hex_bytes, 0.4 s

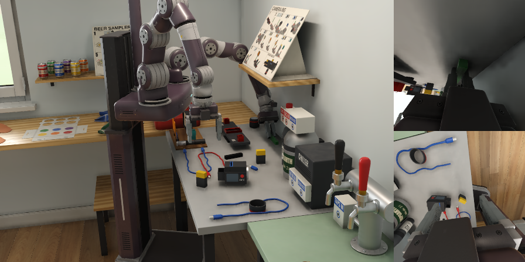R 5 533 1540, 0 100 0, -99 0 -16, 94. L 341 748 2154, 9 79 -60, 99 0 15, 15. Base. Camera 766, -1 31 95, 100 4 0

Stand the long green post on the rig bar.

80080080080080080000075C7036A082B87686EE62800800800
